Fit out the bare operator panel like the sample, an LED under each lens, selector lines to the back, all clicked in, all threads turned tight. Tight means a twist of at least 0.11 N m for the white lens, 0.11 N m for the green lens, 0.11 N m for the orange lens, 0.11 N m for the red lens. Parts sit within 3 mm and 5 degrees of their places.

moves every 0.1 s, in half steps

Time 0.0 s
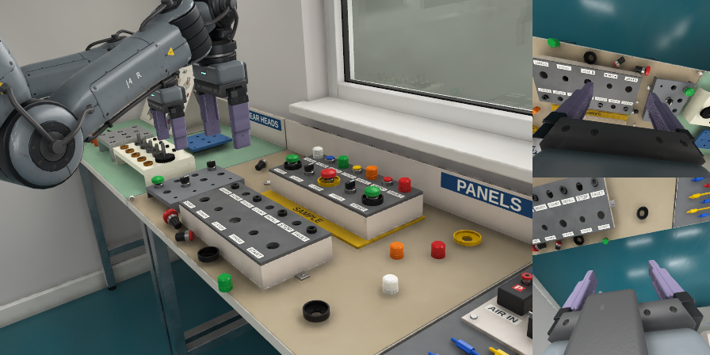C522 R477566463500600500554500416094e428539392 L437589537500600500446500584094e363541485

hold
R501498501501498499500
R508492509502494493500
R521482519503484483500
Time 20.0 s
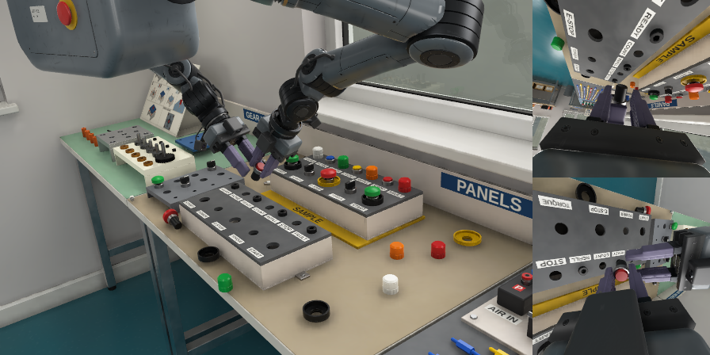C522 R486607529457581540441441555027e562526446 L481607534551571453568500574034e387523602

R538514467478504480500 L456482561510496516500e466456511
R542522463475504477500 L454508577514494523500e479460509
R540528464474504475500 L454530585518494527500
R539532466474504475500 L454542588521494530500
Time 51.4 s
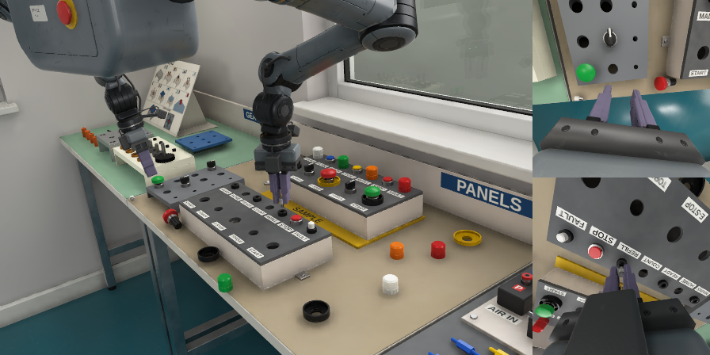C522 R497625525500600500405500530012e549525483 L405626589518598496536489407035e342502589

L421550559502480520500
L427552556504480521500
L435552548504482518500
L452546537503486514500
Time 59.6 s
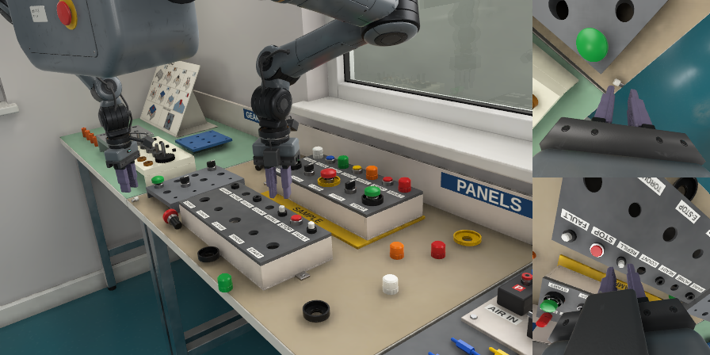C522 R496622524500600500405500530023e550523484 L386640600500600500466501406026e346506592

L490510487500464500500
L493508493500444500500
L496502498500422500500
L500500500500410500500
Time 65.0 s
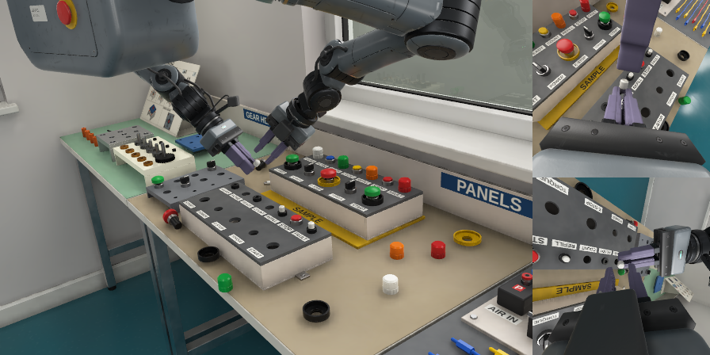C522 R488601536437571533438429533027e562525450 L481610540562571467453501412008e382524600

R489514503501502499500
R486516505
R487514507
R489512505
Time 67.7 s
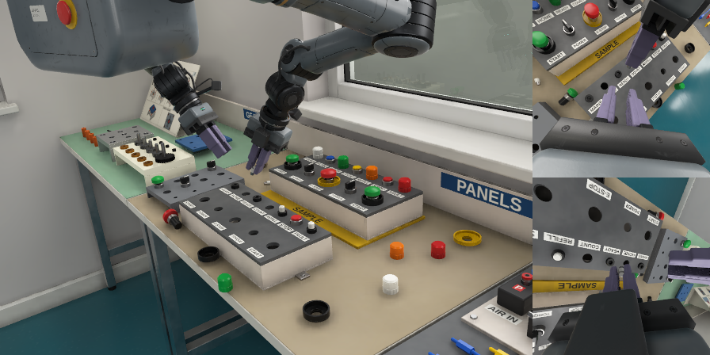C522 R481613544462590520420457542012e553527476 L463604557551582474471488405022e366511600

R497532514485500470500 L449522563495476527500e487476501
R500532511484500469500 L452522563498476527500
R501532510482500470500 L452524563499476525500
R501534507482498470500 L455526563501474524500
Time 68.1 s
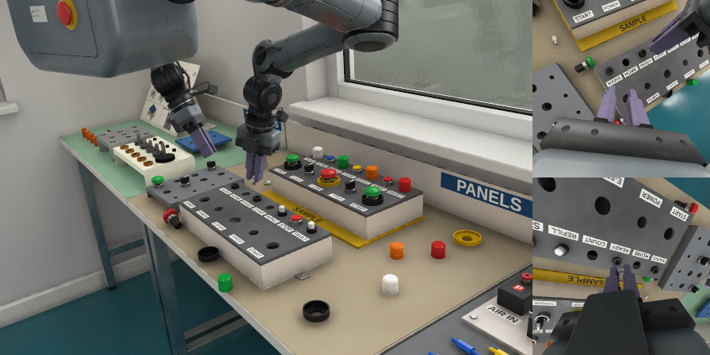C522 R481620547484598509413481546012e541526492 L452609571538590480492482402022e363507600

R503534506485498470500 L453528561502474526500
R501524504489500477500 L453530561502474526500
R501510501495500489500 L453532561504474524500
L456534558504472524500
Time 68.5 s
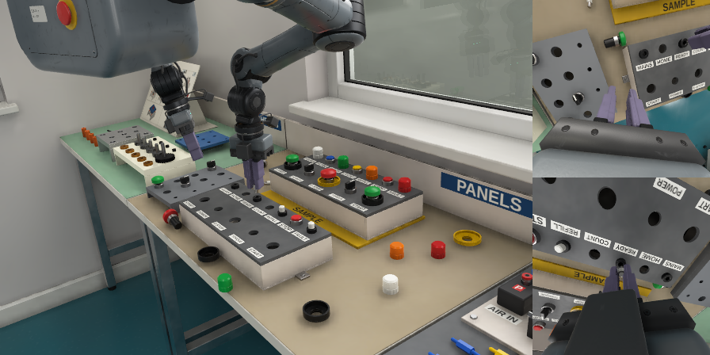C522 R481625548500600500411500546012e530526502 L441616584524596488515484402022e363507600

R501500499 L456536558505472523500
L456538558507472521500
L456542556508472523500e527508508
L462542550508474520500
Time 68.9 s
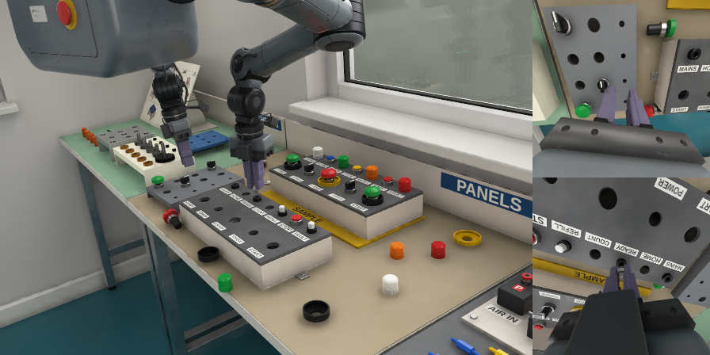C522 R481625548500600500411500546012e530526502 L432624597509600495538492408022e367509601

L469538540508478517500
L478530526507484513500
L491514511
hold
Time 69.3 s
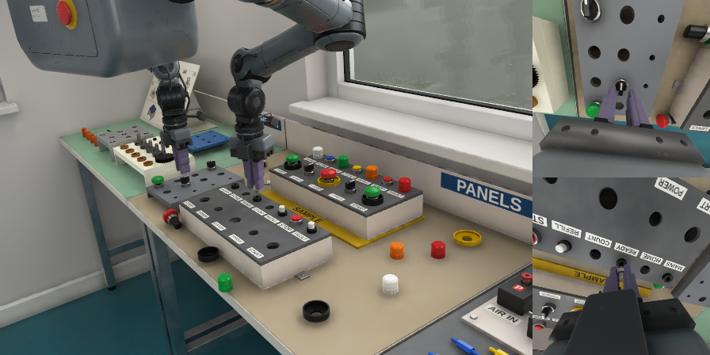C522 R482625548500600500411500546012e530526502 L427630603500600500549500413022e371512602

hold
R499508499 L500500500
R499514499497500500500
R499518499
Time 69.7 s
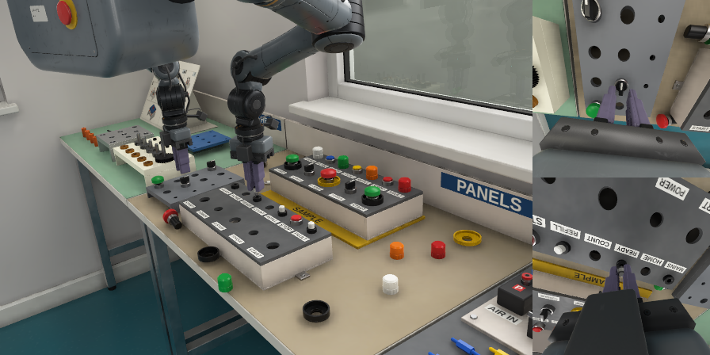C522 R481627548500600499411500546012e530527502 L427630603500600500549500413022e371512602

R497518500500500500500
R499518499
R499520499
R500520500
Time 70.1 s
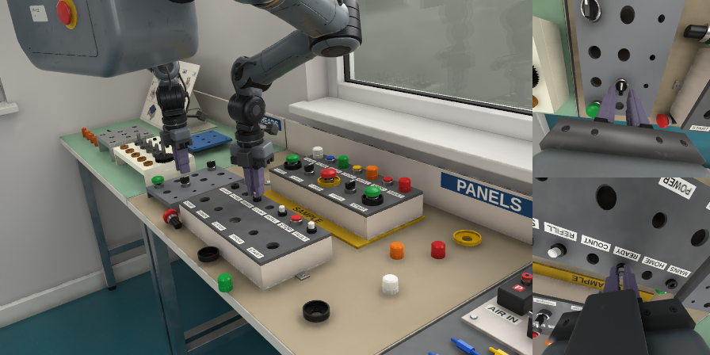C522 R481630548500600499411500546012e528529502 L427630603500600500549500413022e371511602

R500526500
R499526499
hold
hold
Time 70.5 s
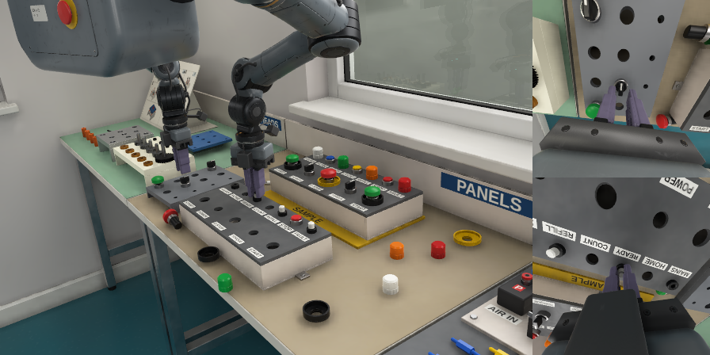C522 R481631548500600499411500546012e528529502 L427631603500600500549500413022e371512602

hold
R499508499
R499498499
R499496499
hold
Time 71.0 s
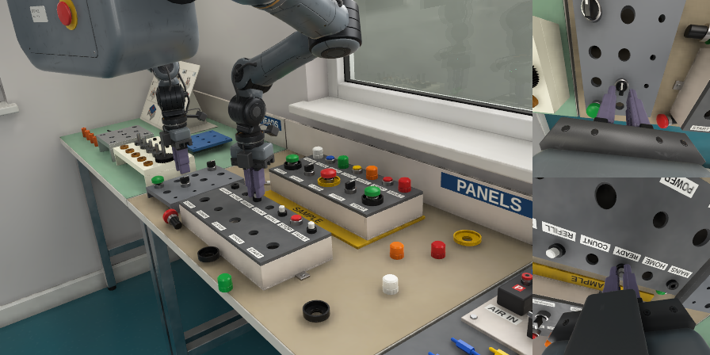C522 R481631548500600500411500546012e528529502 L427630603500600500549500413022e371512602

hold
hold
R499498499500500500511
R499500499
hold
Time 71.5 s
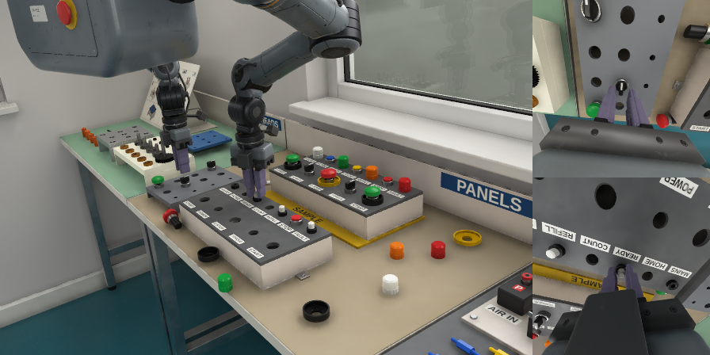C522 R481631548500600500411500546023e528529502 L427630603500600500549500413022e371511602

hold
hold
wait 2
R500496500 L500504500500492500500
R500490500 L500506500500484500500
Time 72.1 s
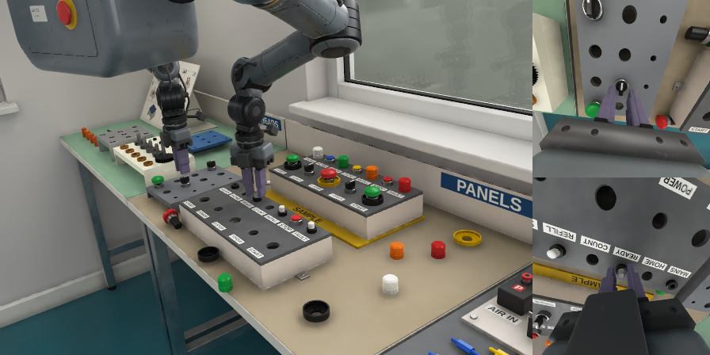C522 R481630548500600500411500546023e528529502 L427631603500600500552500415022e371512602

R500480500 L500508500500482500500
R500474500 L500510500500484500500
R500474500 L499524499
R500474500 L499534499500498500478
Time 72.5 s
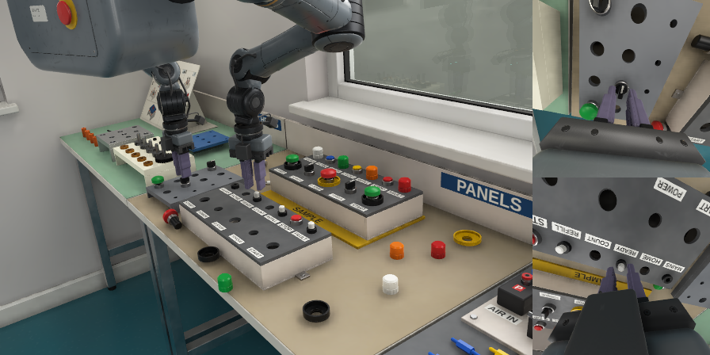C522 R481625548500600500411500546023e530527502 L427635603500600500560500420022e372514602

R500480500 L500528500
R500486500 L501514501
R500494500 L500506500
L499502499
